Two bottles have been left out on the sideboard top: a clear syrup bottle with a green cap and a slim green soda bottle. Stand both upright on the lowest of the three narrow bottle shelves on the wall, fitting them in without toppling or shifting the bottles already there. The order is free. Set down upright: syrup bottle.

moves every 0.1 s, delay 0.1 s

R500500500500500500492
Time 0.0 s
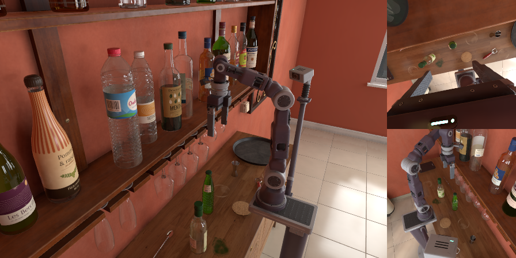C527 R526623491500600500550500587110e580582474

R502502503500499500500
R504506508500497501500
R508514518501492502500
R513521528502488503500
R517527535502484503500
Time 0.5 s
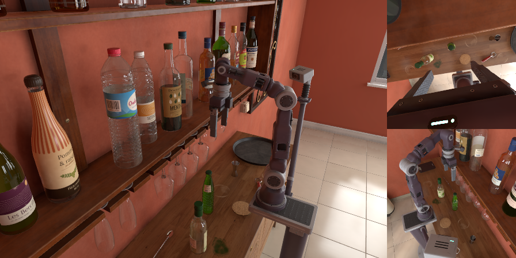C527 R529627496498600501543500590102e583582474

R519530537502482504500
R518531534502482505500
R517531531502482506500
R515531526502481507500
R513530522502482508500
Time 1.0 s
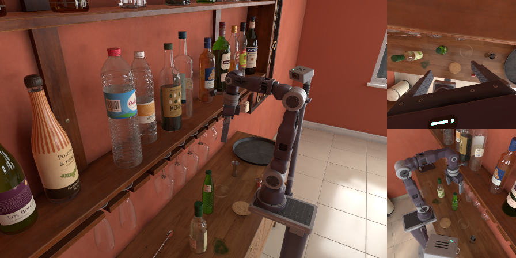C527 R537642513489599500514501599102e591582472

R511529518502482508500
R509529515501483509500
R507529511500483509500
R506527507499484510500
R504526503499484510500
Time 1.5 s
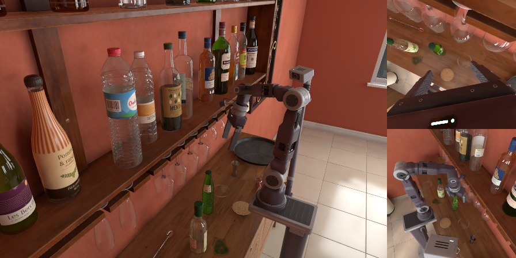C527 R542658521474596495483501598102e593583473

R503525500498485510500
R501523497497487510500
R501522496497488510500
R500521495496489510500
R499521494496489510500
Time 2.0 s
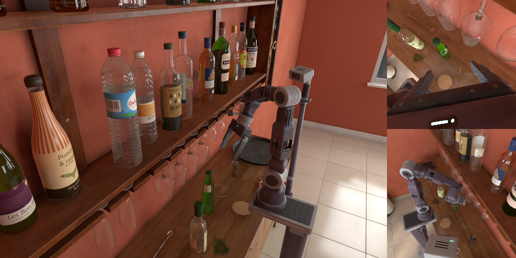C527 R543670520459590482460500592102e586582478

R497521493495489511500
R497522493494490512500
R496522492493490513500
R495523492491491513500
R494524493490491514500
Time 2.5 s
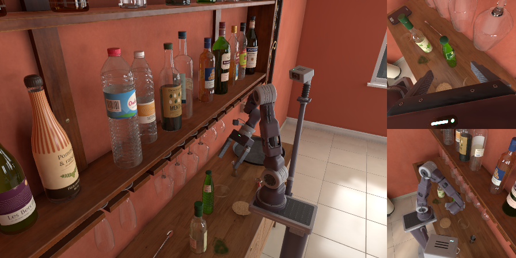C527 R541681516447577464444500583102e570586494

R494525495490492514500
R494524496489493515500
R495524498489494515500
R495523501489496514500
R495521503489497512500e514540546
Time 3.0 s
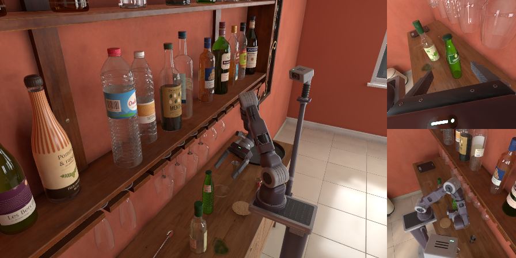C527 R538694514436552444434500575102e561604524

R496516504491498510500e520531535
R498511504494499507500e518521523
R499506502e509511511
R500502501500500501500
R500500500
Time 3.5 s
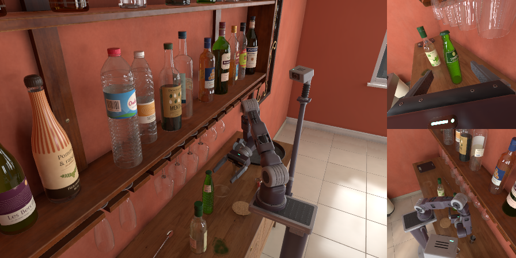C527 R537700515431536437432500574102e567619541

hold
hold
R496504496
R490508491e501502502
R482514484e506505505
R477519480e510508508
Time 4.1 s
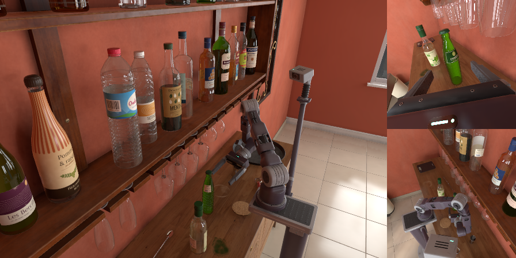C527 R534702513431536437432499573102e567619541

R474522477500500499500e512514511
R473522476e514517513
R476520478e513519513
R479517481e512520513
R485512487e509516510
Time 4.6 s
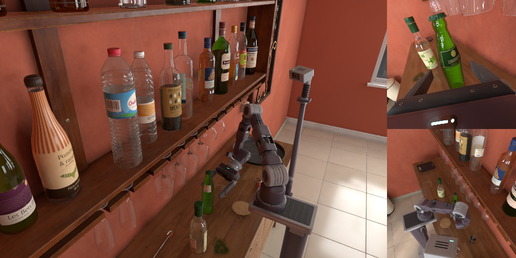C527 R521713501432536436432500573102e573627547

R491507492e506511506
R496504497
hold
R500500500
hold
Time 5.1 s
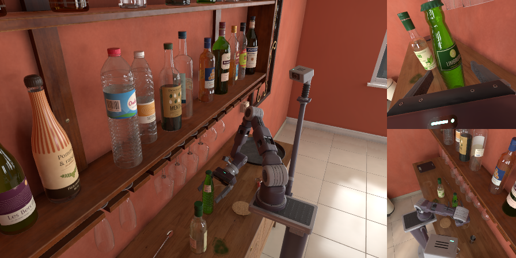C527 R518715498432537437432500573102e575632550

hold
R500500500500500500460
R500500500500500500460
R500500500500500500460
R500500500500500500460
R500500500500500500460
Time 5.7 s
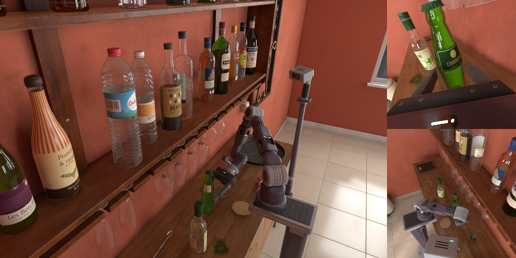C527 R518715498432537437432500574068e575631550

R500500500500500500460
R500500500500500500460
R500501500500500500490
R501497500500500500490
R501490500500501500490
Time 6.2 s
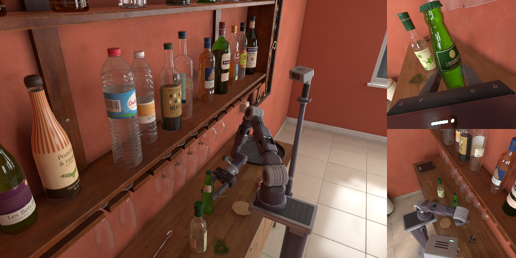C527 R518715498432537437432500574057e575631550

R504477502500503500500
R510464505499506501500
R518454509499509501500e515454471
R523451513499512501500e510450463
R527452516500515501500e507452459
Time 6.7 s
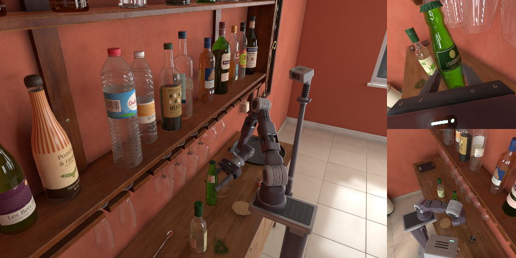C527 R523700501426538444440500580057e581617542

R530454519499517501500e507459459
R531456520499517502500e506466460
R532457522499516502500e505472462
R532458524500516501500e503477464
R532459527500516501500e501481467
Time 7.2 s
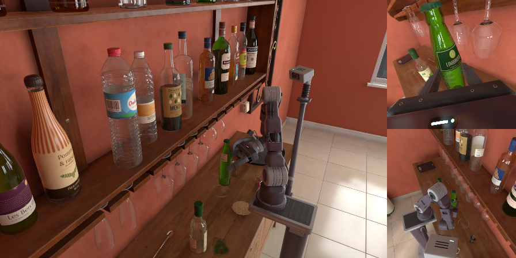C527 R539678512413537468466500594057e584596520

R531459527500516501500e500486472
R530459529500515501500
R529458530500514501500
R527458532500513502500
R525457533500513502500e502495485
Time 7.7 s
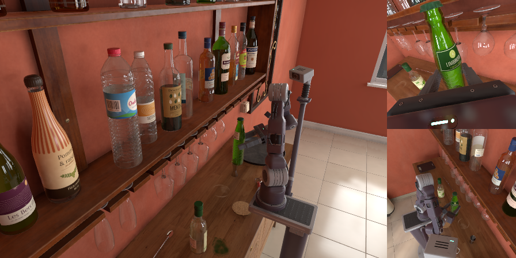C527 R554658526408538492491500600057e586588503

R522456534500513501500
R519454533501513501500
R515452534501514502500
R511450534501514502500
R506448532501515501500
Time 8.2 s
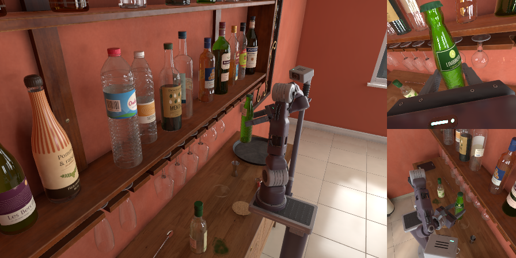C527 R564635543408537513514501599057e588585494

R501447530501515501500
R496446528501516502500
R493446527501515501500
R490445525501515501500
R487446522502514502500
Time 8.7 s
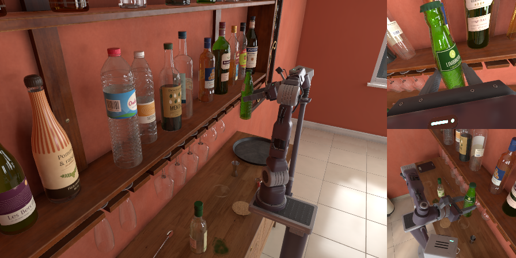C527 R563609557415539535538501592057e588583482

R486450519502513502500
R487458515502509502500
R490471510501505501500
R494483506501503501500
R497492503501501501500
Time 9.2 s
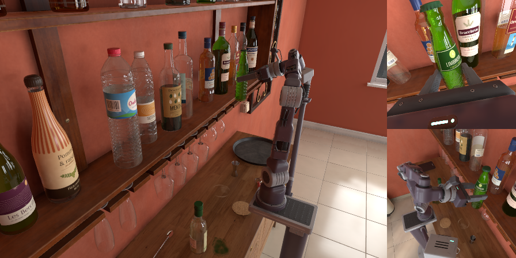C527 R557590564421538549553500585057e589582477

hold
hold
hold
R494499504
R486500509
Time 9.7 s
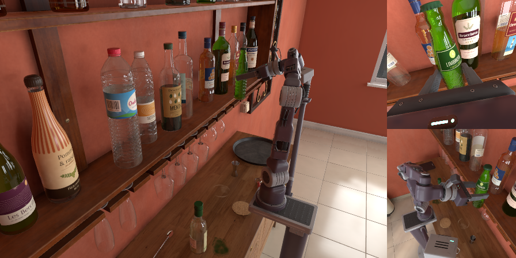C527 R557589565421537549553500585057e589582477

R475502516
R468503521
R465504522
R468506520
R478506514
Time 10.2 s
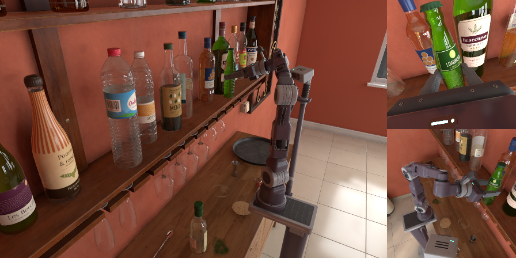C527 R542591574421537549553500585057e586583482

R487506508
R494505503
R498505501
R500504499
R501504500
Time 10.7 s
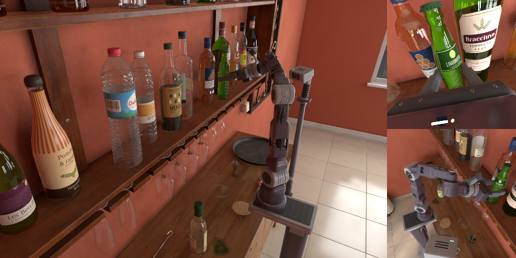C527 R537595577421537549553500585057e584583484

R500503500
R500503500
hold
hold
R500499500500500500500
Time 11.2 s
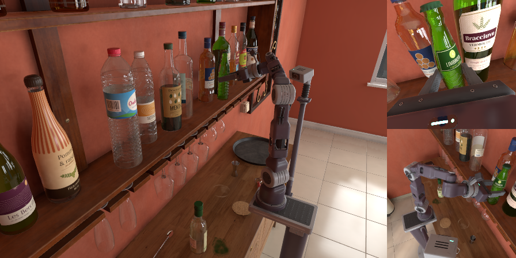C527 R537595577421536550553500585057e584583484

hold
hold
hold
hold
hold
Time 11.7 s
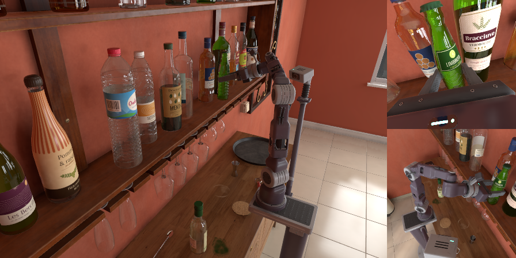C527 R537595577421536550553500585057e584583484

hold
hold
R500500500500500500514
hold
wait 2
R502501499
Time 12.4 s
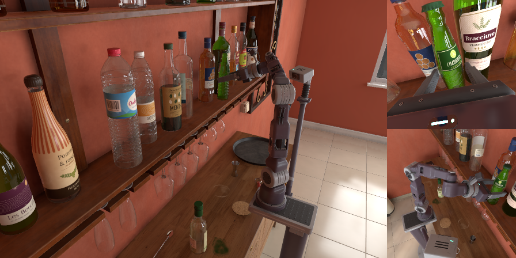C527 R537595577421536549553500585071e584583484

R507502496
R514503490
R525503480499500499500
R532504469499500498500
R527511458497501496500
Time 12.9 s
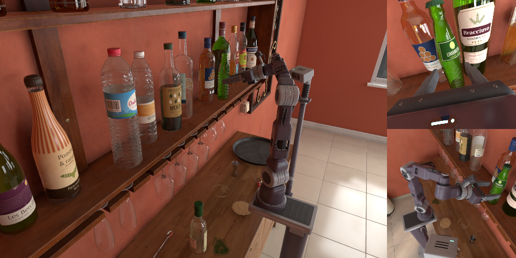C527 R545596571421537550553500585071e586583480

R514520451496501494500
R500527448495501492500
R490530449494501491500
R484531450493501491500
R482531451494501491500e499513456
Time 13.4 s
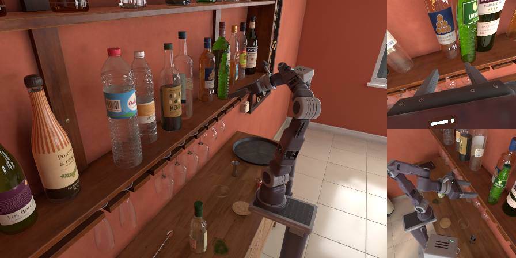C527 R548607547427548549555500583071e595585456

R481532451494501492500e495514459
R480532452495500493500e495516461
R480531452495499494500e496517463
R480531452496499495500
R480531452496499496500
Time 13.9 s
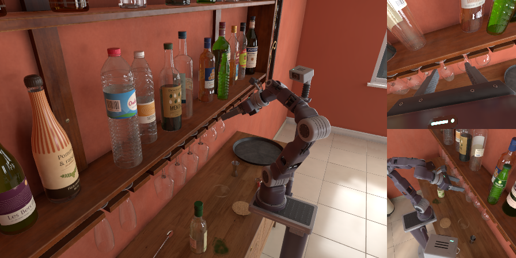C527 R538623522435560546557499582071e594593434

R480531451497498497500
R482529452498497498500e500528465
R483529451e501531465
R484530451499496500500e504535466
R485530450499496501500e507540467
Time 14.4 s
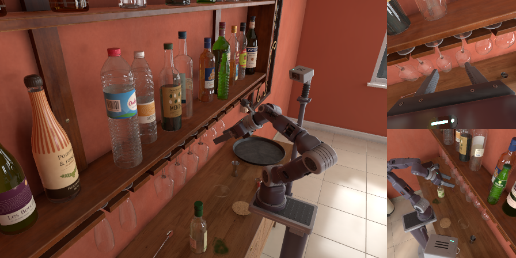C527 R529639498436564543555499583071e594607415

R487531450499496502500e509545468
R488532451500497502500
R490533452500497501500
R491534452500497501500
R493535453499498501500e525553486
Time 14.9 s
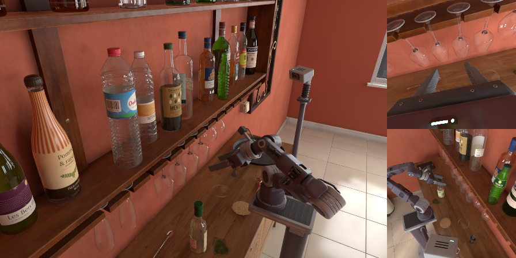C527 R524656474433561542552499585071e598633398

R495535456499499501500e535544495
R497534459499500500500e541532503
R498533462499500500500e543517510
R500534463498501499500e542506514
R502536463497502499500e535501514
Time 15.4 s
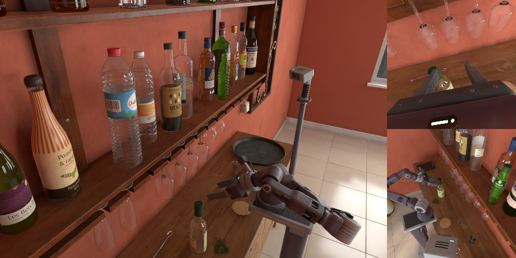C527 R522674454433561544554499584071e614655395

R503541461497503498500e527501512
R504543461497504497500e517500508
R505542464497505497500e509499505
R505538469496505497500e503498502
R504528477496503497500e500494501
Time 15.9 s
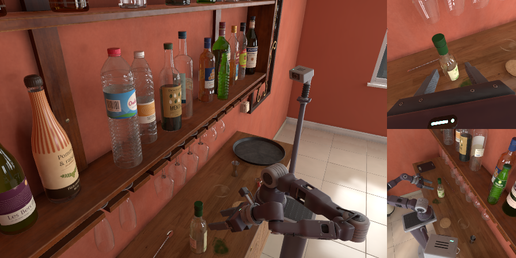C527 R524694437440564548561499579071e625658400

R503518485497502498500e499491500
R501508492
R500503496
hold
hold
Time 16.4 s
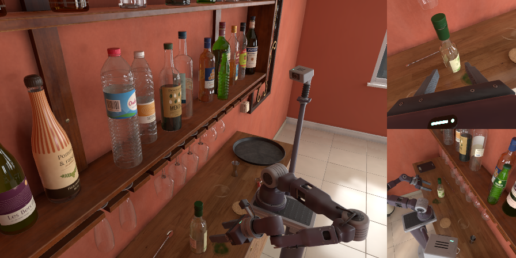C527 R525701431442566548564500577071e625657400

R500500500500500499539
R497502502
R494505506e493492498
R488510511e486486496
R481514516e477481493
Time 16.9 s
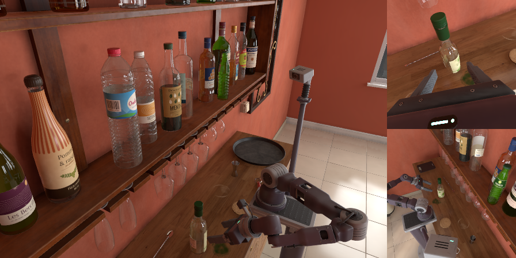C527 R523702433443567548564500577092e623656399

R474520522e464479490
R470523525e454479489
R471523525e451486490
R474521522
R481515516
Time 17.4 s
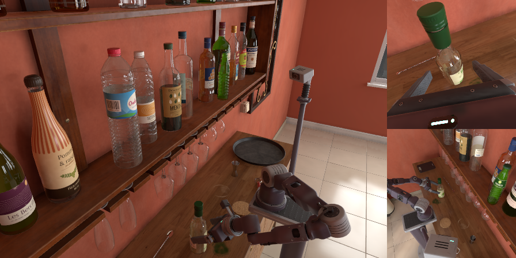C527 R510713444443567548564499577110e605647394

R488509510
R494504504
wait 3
R500500500500500500460
R500500500500500500460
R500500500500500500460
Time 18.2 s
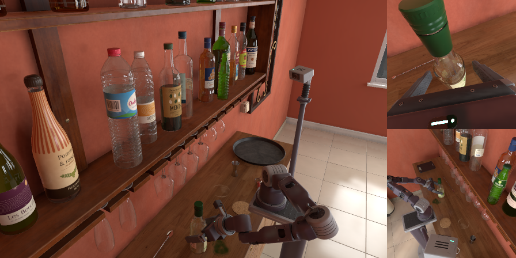C527 R505716448443567547564500577110e594647393

hold
hold
R500500501500500500460
R500500501500500500460
R500500500500500500460
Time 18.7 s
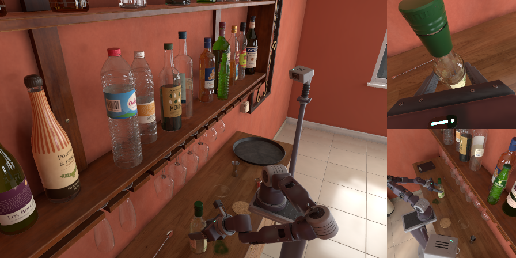C527 R505716448443567547563500577070e594646393

R501500500500500500490
R501500500500500500490
R500496501500500500490
R500490501
R501476503
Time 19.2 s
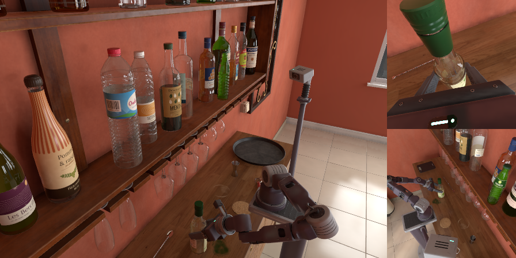C527 R505716448443567547563500577069e594646393

R504461506
R508449510500501501500
R511446516
R512447521501502501500
R513449525501502502500
